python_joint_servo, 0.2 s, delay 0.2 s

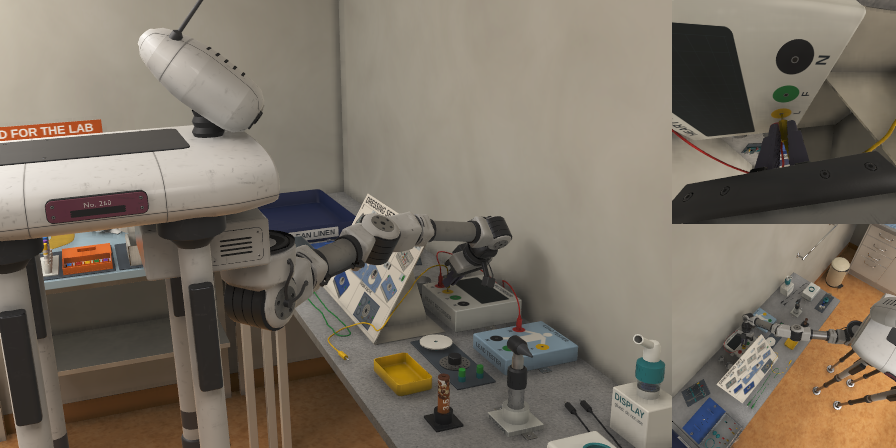R joints -39 94 118 33 104 87 76, 837 431 92, -21 62 -75, -95 -31 1, 11. Torso joints 680. Base. Camera -28 -1261 836, 30 91 -29, 95 -32 -3
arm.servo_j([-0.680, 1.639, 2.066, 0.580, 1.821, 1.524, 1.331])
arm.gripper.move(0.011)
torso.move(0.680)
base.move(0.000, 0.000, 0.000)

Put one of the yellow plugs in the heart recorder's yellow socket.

arm.servo_j([-0.662, 1.603, 2.068, 0.532, 1.822, 1.500, 1.343])
arm.gripper.move(0.000)
